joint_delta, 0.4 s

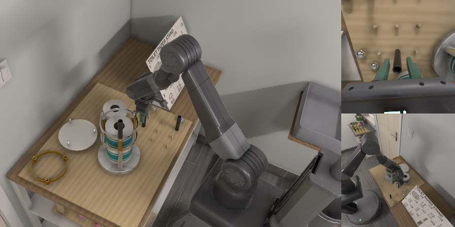R joints 10 58 83 0 38 -22, 570 -152 828, 1 0 -100, -21 98 0, 39. Torso joints 515. Base. Camera 39 702 2066, 27 -58 -76, -83 -54 11

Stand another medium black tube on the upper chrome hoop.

R500500500500500500461 B500500500
